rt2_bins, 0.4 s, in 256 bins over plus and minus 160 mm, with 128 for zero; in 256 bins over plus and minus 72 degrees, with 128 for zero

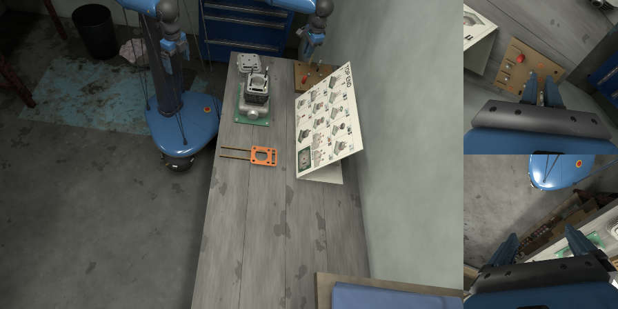R 218 -222 192, 10 0 -99, 0 100 0, 94. L 582 252 153, -1 0 -100, -80 60 1, 18. Base. Camera 894 -879 1046, -25 45 -86, 80 59 8

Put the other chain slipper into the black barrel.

0 128 128 128 128 128 128 0 133 180 111 128 127 100 207 128 128 128
